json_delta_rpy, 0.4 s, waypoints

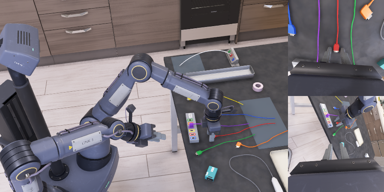R 384 185 188, 46 60 -65, 75 13 65, 22. L 509 414 13, 0 0 -100, 56 -83 -1, 29. Camera 790 -529 1204, -39 61 -69, 88 48 -7

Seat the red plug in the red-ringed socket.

{"right": {"position": {"x": 0.0, "y": -0.1, "z": 0.0}}, "left": {"position": {"x": 0.2, "y": 0.1, "z": -0.1}, "rotation": {"roll": -0.3, "pitch": -0.4, "yaw": 0.0}, "grip": 0.00}}
